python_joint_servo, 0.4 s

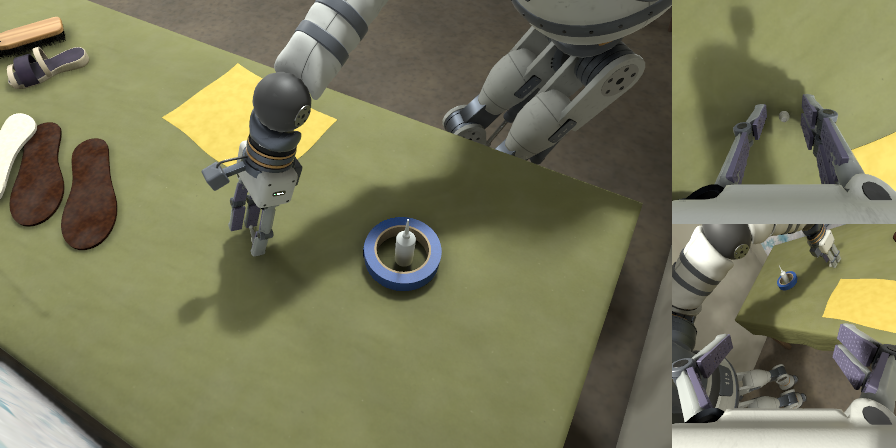R joints 137 68 96 126 136 56 3, 332 -80 299, 8 82 -57, 84 -36 -41, 120. L joints 131 -11 -43 61 -119 41 -24, 638 326 30, 38 11 -92, 27 -96 0, 45. Torso joints 363. Camera 563 736 618, -7 -55 -83, -97 23 -7
right.servo_j([2.399, 1.195, 1.680, 2.200, 2.381, 0.969, 0.051])
right.gripper.move(0.120)
left.servo_j([2.281, -0.194, -0.750, 1.066, -2.069, 0.723, -0.420])
left.gripper.move(0.045)
torso.move(0.363)

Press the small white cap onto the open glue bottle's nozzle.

left.servo_j([2.282, -0.193, -0.748, 1.067, -2.068, 0.723, -0.426])
left.gripper.move(0.005)
